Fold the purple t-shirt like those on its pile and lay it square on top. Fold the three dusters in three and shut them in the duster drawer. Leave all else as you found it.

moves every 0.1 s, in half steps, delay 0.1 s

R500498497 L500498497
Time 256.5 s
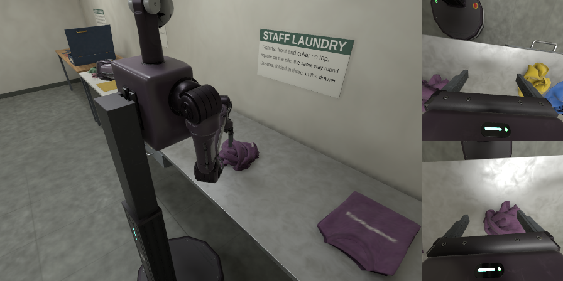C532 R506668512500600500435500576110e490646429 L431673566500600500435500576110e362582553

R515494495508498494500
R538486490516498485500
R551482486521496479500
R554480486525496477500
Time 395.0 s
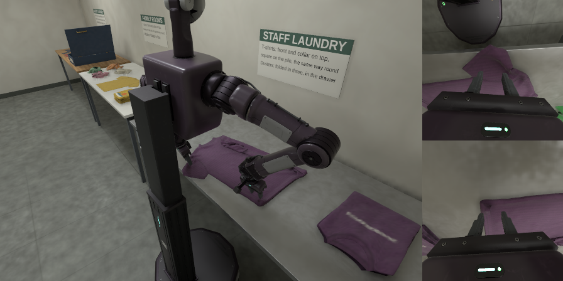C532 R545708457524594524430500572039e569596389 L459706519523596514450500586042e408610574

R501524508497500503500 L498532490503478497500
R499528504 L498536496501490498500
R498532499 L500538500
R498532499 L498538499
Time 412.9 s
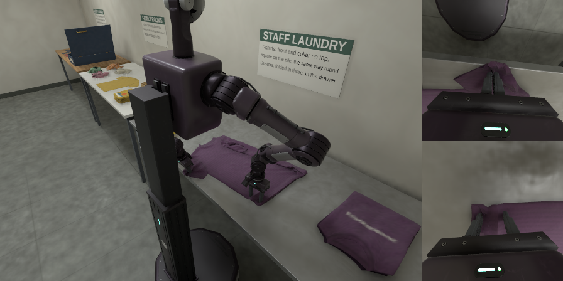C532 R545721463500600500426500567046e573608406 L459721517524595519437501577003e411620567

R498502499
hold
R497504500502500501497
hold
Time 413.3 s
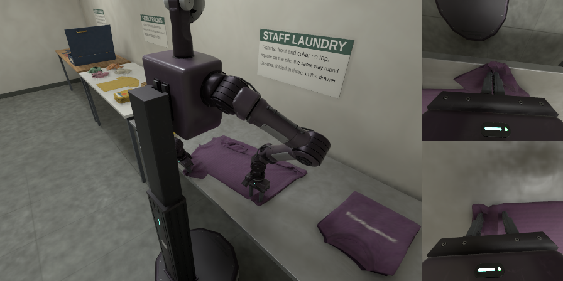C532 R546722463501600500426501567043e573609406 L459721517524595519437501577003e411620567

R498502499500500503497
hold
R498504499500500500497
hold
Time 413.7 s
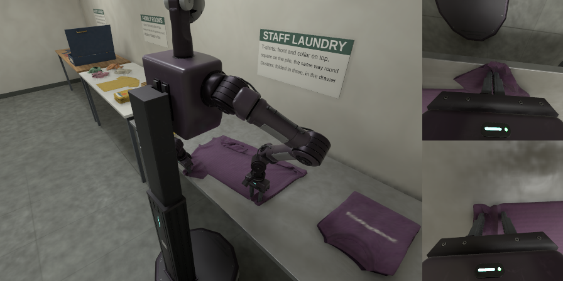C532 R545721463500600500426500567037e573609406 L459721517524595519437501577003e411620567

hold
hold
R497502500502500501497
hold
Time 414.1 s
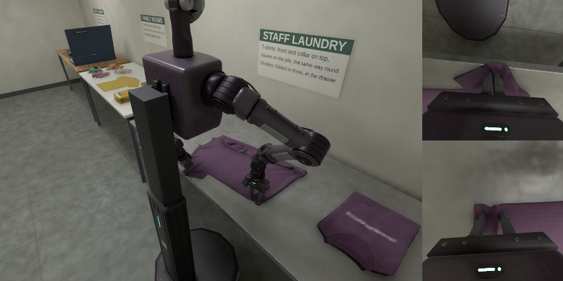C532 R546722463500600500426501567032e573609406 L459721517524595519437501577003e411620567

R498504499502500501497
hold
R498504499500500500497
hold
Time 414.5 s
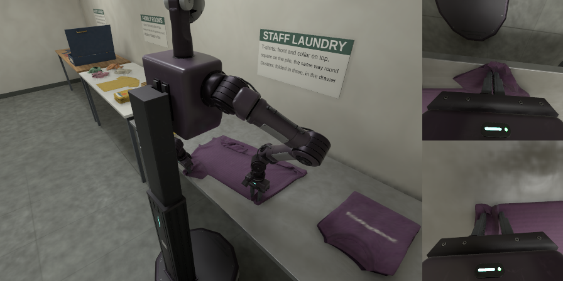C532 R545722463500600500426500567026e573608406 L459721517524595519437501577003e411620567

hold
hold
R498504499502500501497
hold
R497504497500500500497
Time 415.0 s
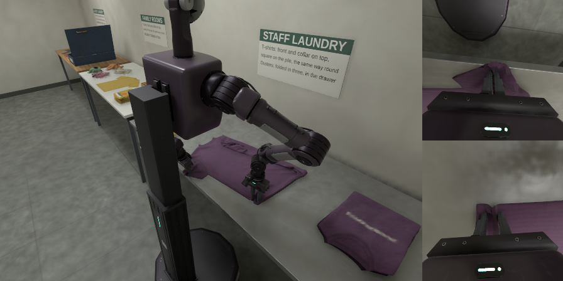C532 R546722463500600500426500567024e573609406 L459721517524595519437501577003e411620567

hold
R498504499502500501497
hold
R498504499500500500497
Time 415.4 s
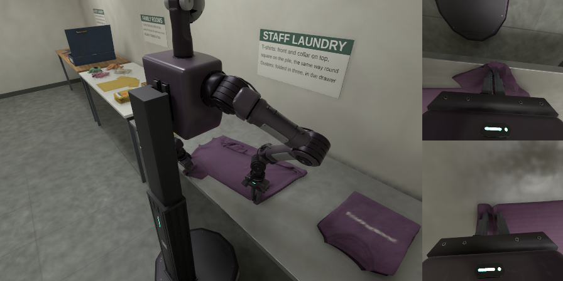C532 R545722463500600500426500567019e573609406 L459721517524595519437501577003e411620567

hold
R498504499500500500497
hold
R498504499502500501497
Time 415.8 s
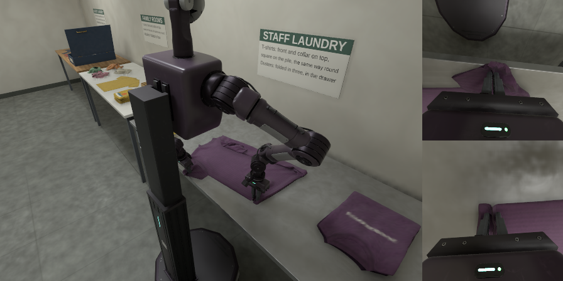C532 R545722463501600500426501567014e573609406 L459721517524595519437501577003e411620567

hold
R498502499500500500497
hold
R498504499
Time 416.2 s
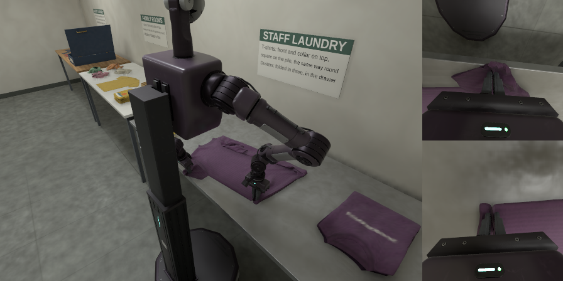C532 R545721463500600500426500567008e573609406 L459721517524595519437501577003e411620567

R498498499 L498500499
hold
hold
hold
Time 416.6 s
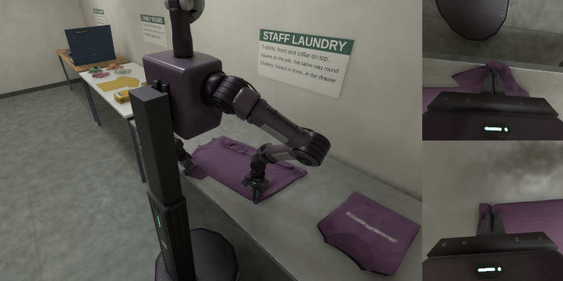C532 R545721464500600500426500567008e573608406 L459721517524595519437500577003e411620567

hold
R498502499500500500497
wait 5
R498500499500500500507
hold
hold
hold
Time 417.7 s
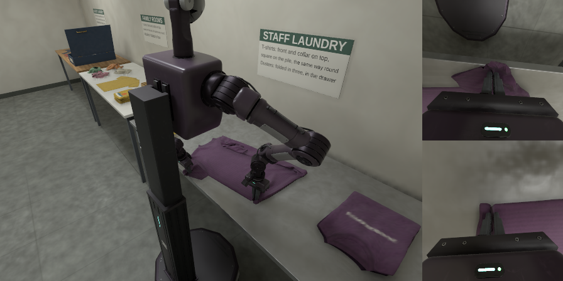C532 R545721464500600500426500567006e573609406 L459721517524595519437500577003e411620567

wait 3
R502492501499500502500 L503480503499500502500
R503482503497500503500 L505458507496498505500
R505476504496500505500 L506450508495498506500
R505476504493500505500 L508452509496498507500
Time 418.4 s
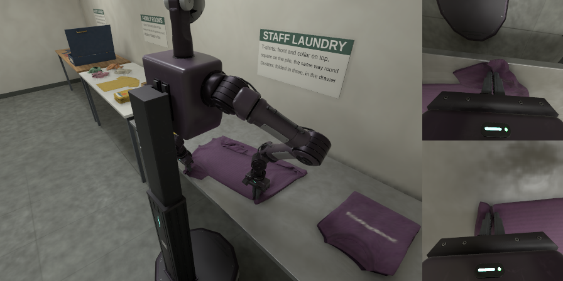C532 R546719464499600499426500567006e573608406 L460717518522596518436501577003e410618569

R507478504495500503500 L512454513495498506500
R509478508495500503500 L518456518495498506500
R511478509495500503500 L521456521495498506500
R511478509496500505500 L521456521495500506500
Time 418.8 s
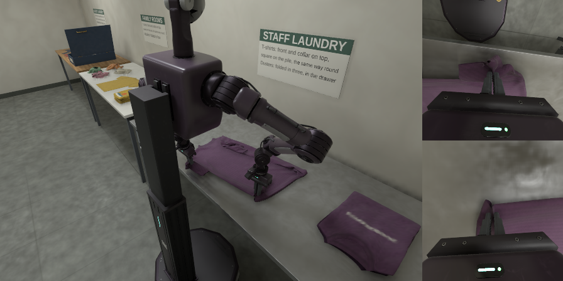C532 R547714465496600495426500567006e574607408 L463707521517597515435500576003e405610573

R511482509496500505500 L519464521496500505500
R512486508495500503500 L517474523496500505500
R512486510496500502500 L517478523496500505500
R512486510497500503500 L518476526495500506500
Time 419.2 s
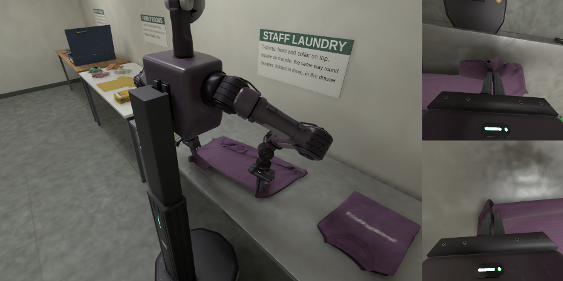C532 R550711467493599492426500568006e576606411 L469699526514598511435500576003e401605573

R512488510497500503500 L521476528495498506500
R515488513496500505500 L524480534496498507500
R518490516495500503500 L531486537496498507500
R521490518495500503500 L536488541496498507500e556528514
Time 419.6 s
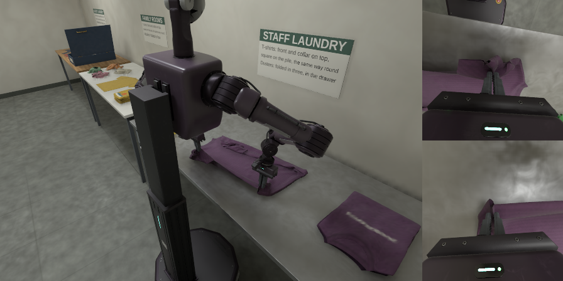C532 R553708470490599489426500568006e577606414 L474693533510599508434501575003e403612570

R521490518496500505500 L537486543496500507500e563506531
R523494517496500505500 L539490544495500506500e559492535
R520498517495500503500 L537498543493498508500e554488533
R520498517495500503500e508494536 L537502543495498506500e550484530
